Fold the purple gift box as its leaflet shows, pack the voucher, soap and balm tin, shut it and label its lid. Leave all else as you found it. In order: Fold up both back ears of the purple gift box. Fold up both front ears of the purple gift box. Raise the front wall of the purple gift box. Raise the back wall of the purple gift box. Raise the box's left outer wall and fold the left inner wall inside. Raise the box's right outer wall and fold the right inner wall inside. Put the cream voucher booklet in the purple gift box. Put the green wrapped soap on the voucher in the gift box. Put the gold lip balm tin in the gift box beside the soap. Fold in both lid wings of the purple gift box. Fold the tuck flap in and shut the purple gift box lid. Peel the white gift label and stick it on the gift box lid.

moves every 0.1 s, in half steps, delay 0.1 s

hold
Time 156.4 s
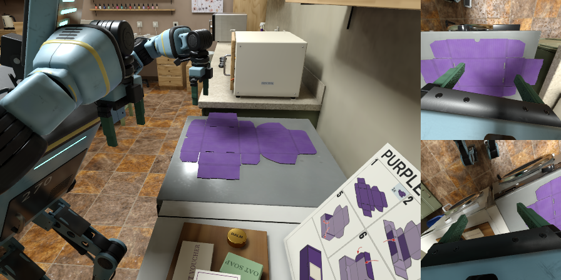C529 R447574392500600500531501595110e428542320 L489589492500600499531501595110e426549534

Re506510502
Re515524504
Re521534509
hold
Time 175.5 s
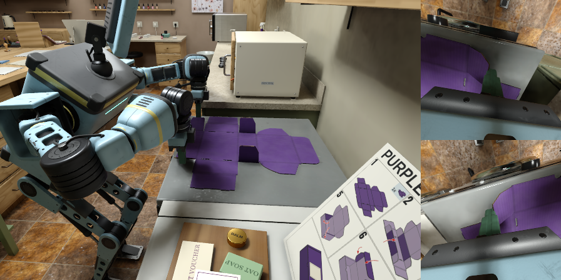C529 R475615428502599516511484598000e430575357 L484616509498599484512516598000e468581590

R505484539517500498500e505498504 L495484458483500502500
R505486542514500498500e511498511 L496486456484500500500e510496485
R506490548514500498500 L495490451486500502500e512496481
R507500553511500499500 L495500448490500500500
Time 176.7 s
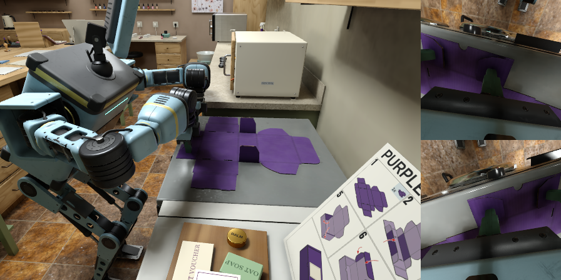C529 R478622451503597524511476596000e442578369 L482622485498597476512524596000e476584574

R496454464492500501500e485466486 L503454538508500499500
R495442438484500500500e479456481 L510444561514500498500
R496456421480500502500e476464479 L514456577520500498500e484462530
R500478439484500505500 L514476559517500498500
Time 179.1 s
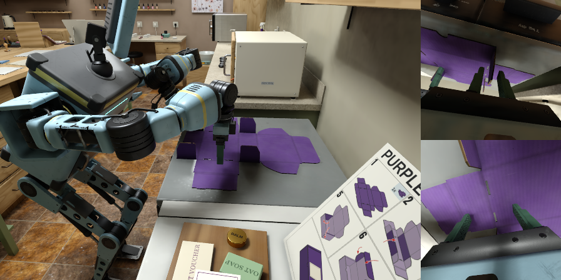C529 R507619439500600498511502599092e452572386 L481613495563577490512503599030e475566572

L500500500
hold
hold
hold
R506516499 L501498498498498499470
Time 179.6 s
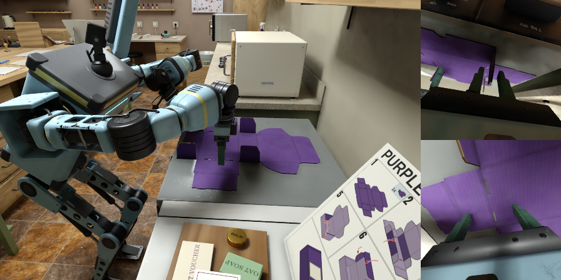C529 R507619438500600498511502599092e451572386 L481613495564577490512503599030e475567573

R508530499502498501500
R506532499
R501522498 L501500498
R500524500
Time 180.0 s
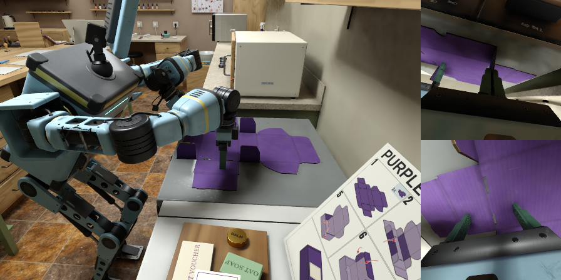C529 R509623438500600499510501600092e452574386 L481613495564576490511504599003e475567572

R501528498 L501498498500500503500
R501530498496500502500 L507496498500500516500
L511492499503500528500
L516490500503500535500
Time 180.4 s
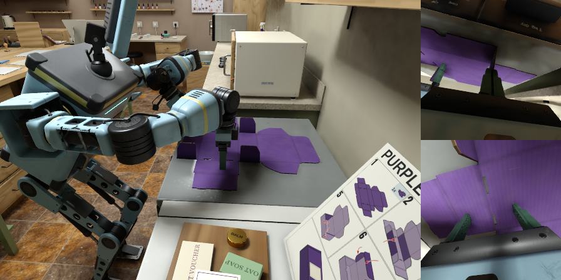C529 R509623438500600500509500600092e452575386 L482612495558581490511504599002e475567574

L517490498503500535500
L517492498503500535500
L518492499503502532500
L520492498503502532500
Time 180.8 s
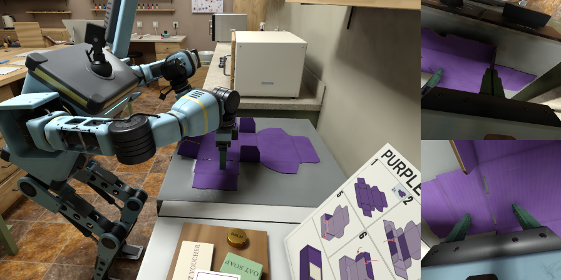C529 R509623438500600500509500600092e452575386 L485610494535593493511504599002e474567575

L520494498503502535500e503500492
L520494498503502535500
L520496498501502534500
L520498498501502534500
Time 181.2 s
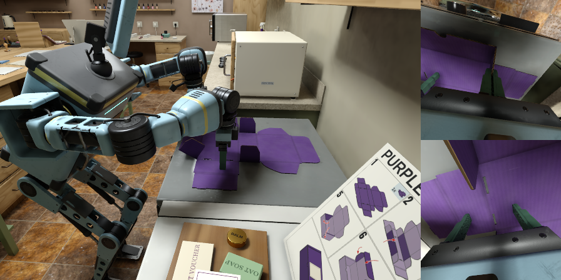C529 R509623438500600500510500600092e452574386 L488609494513599495511504599002e475568573

L520496498503502535500
L520498498503504535500
L520500498503504535500
L520502498503502535500e508498471
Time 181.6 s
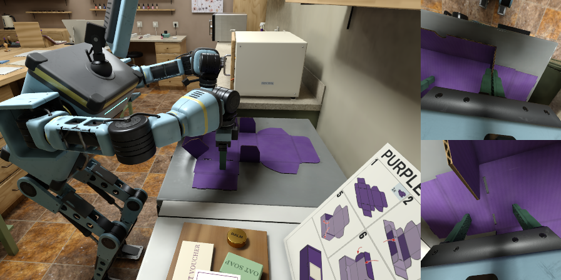C529 R509623438500600500510500600092e452574386 L492609493484599498511503599002e478571566

R500530497496500499500 L522504497501502534500e506492469
R500528497494500488500e492500484 L534512496500502520500e506498469
R501528498493500474500 L548524494499502507500e505508474
R500526497492498468500 L553540493e505516481
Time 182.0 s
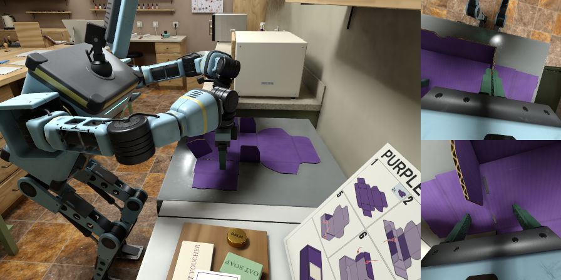C529 R509623438505600499510500599092e451574384 L496609493465593501511503599002e479570560

R498526499492498468500 L552552492e505522484
R498526499492498468500 L535546494e502518497
R498526499492498468500
R500526497492498471500
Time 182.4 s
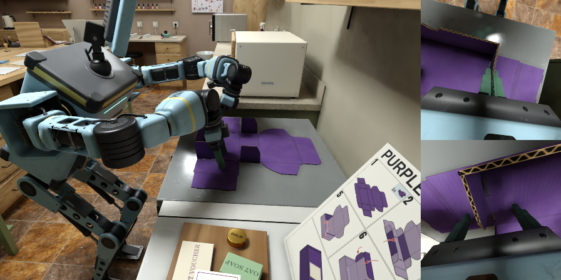C529 R509623438535594496511500599091e446571375 L504614492463593503512502599003e481572554

R500526497493498474500
R500528497494498485500
hold
hold
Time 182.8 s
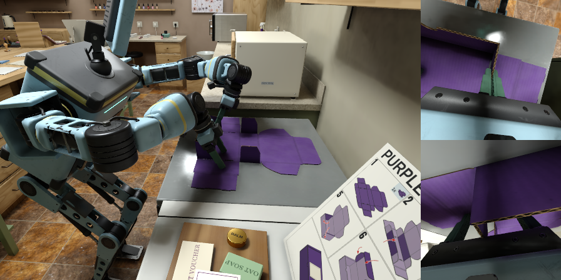C529 R509622438549587495510500600092e444572373 L504614492464593502512503599002e481572555

R497526500 L497514500497498495528
L496504499496498492500
R496524499 L520496498496500482500
L552486495495500474500
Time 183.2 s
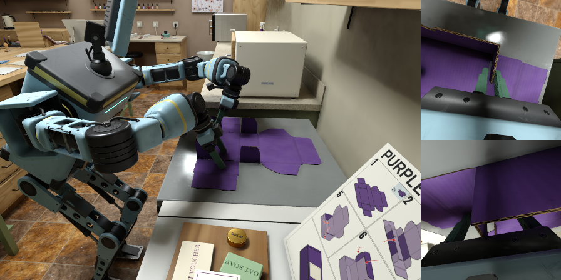C529 R509622438548588495510500600092e444572373 L504615492467594500511504599029e480572556

L572490493497498472500
L579494490498498473500
L583498491498498476500
L587500492497498478500e503488464
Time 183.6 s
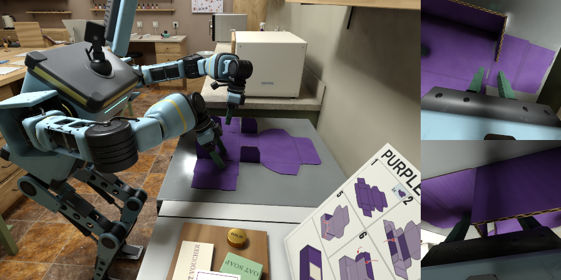C529 R509622438548588495510500600092e444572373 L519613490486599498511504599030e481570551

Re502512501 L589500491498500480500e501488453
L583500491499500482500
L553500493
hold
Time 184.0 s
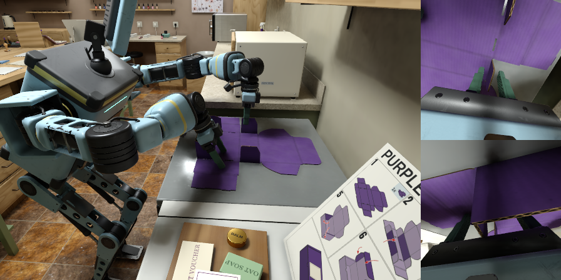C529 R509622438548587495510500600092e444572373 L537612488499600496511504599030e481568542

L503502500500500497500
hold
hold
hold
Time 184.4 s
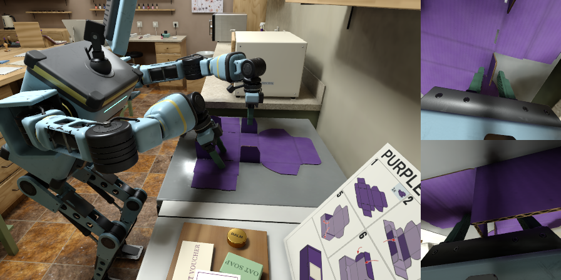C529 R509622438548588495510500600092e444572373 L537612488500600496511504599030e481568542

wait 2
L504502498
L504504498
L502504497
hold
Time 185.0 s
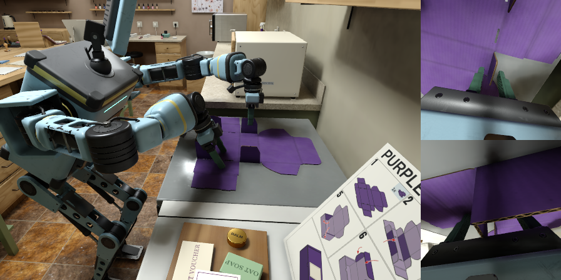C529 R509622438548588495510500600092e444572373 L538613488500600496511504599030e481568542

hold
hold
L508504499502502501496
L514508498502504501500
